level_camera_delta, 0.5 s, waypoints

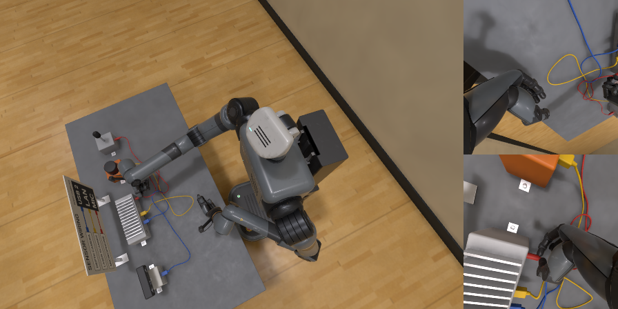R -506 1247 256, 11 62 -77, -4 78 63, 0, tips 14 37 108, 24 53 111, 6 45 63, -13 42 57. L -196 1185 230, -59 11 80, -2 -99 12, 22, tips 17 -28 123, 25 -66 125, 6 -66 125, -13 -41 66. Base. Camera 1287, -3 93 36, 100 4 0

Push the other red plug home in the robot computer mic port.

R500502501500500500505t503491500i501512498m500501509r500497507 L501500500500500500501t500500500i500500500m500500500r500500500 B500500500
